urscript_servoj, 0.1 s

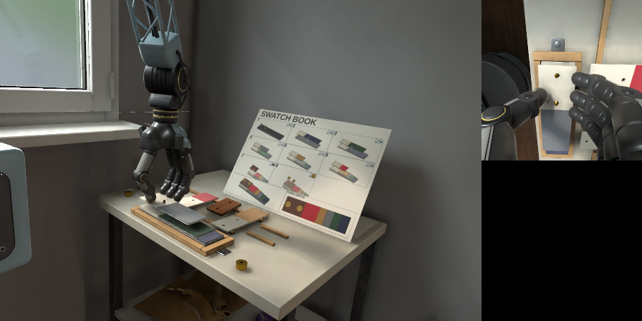R joints -24 45 -4 107 6 29 27, 652 231 866, -2 0 -100, 98 -19 -2, 33, tips 0 -33 176, 30 22 178, 0 23 178, -30 23 178. Torso joints 569. Camera 70 -338 1158, 83 50 -24, 53 -84 9
servoj([-0.4226, 0.7914, -0.0669, 1.8613, 0.1020, 0.5098, 0.4775])
rq_move(201)
set_thumb([0.000, -0.033, 0.176])
set_index([0.030, 0.022, 0.178])
set_middle([0.000, 0.023, 0.178])
set_ring([-0.030, 0.023, 0.178])
set_torso([0.569])

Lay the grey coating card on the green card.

servoj([-0.4235, 0.7922, -0.0675, 1.8603, 0.1018, 0.5102, 0.4784])
rq_move(225)
set_thumb([0.000, -0.013, 0.170])
set_index([0.030, 0.013, 0.175])
set_middle([0.000, 0.012, 0.175])
set_ring([-0.030, 0.014, 0.175])
